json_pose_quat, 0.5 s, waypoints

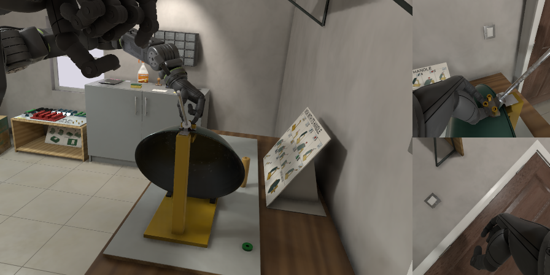R 602 -278 509, 64 0 -77, 77 0 64, 11, tips 14 23 91, 14 56 92, 5 36 62, -8 34 55, -17 33 50. L 564 217 313, 2 -52 -85, -100 -7 2, 1, tips 13 -30 104, 13 -49 105, 5 -37 59, -8 -34 53, -18 -33 48. Base. Camera 701 -532 538, -11 94 -33, 99 15 8
{"right": {"position": [0.602, -0.278, 0.509], "rotation": [0.242, 0.665, 0.665, 0.239], "gripper": 0.011, "thumb": [0.014, 0.023, 0.091], "index": [0.014, 0.056, 0.092], "middle": [0.005, 0.036, 0.062], "ring": [-0.008, 0.034, 0.055], "little": [-0.017, 0.033, 0.050]}, "left": {"position": [0.564, 0.217, 0.313], "rotation": [0.192, 0.706, -0.654, 0.190], "gripper": 0.001, "thumb": [0.013, -0.030, 0.104], "index": [0.013, -0.049, 0.105], "middle": [0.005, -0.037, 0.059], "ring": [-0.008, -0.034, 0.053], "little": [-0.018, -0.033, 0.048]}, "base": [0.000, 0.000, 0.000]}

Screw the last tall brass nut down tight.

{"right": {"position": [0.603, -0.278, 0.509], "index": [0.015, 0.055, 0.092], "little": [-0.018, 0.033, 0.050]}, "left": {"position": [0.567, 0.216, 0.315], "rotation": [0.231, 0.522, -0.807, 0.148], "gripper": 0.000, "thumb": [0.014, -0.033, 0.103], "index": [0.014, -0.043, 0.103], "middle": [0.005, -0.037, 0.058], "ring": [-0.008, -0.034, 0.051], "little": [-0.018, -0.034, 0.046]}}
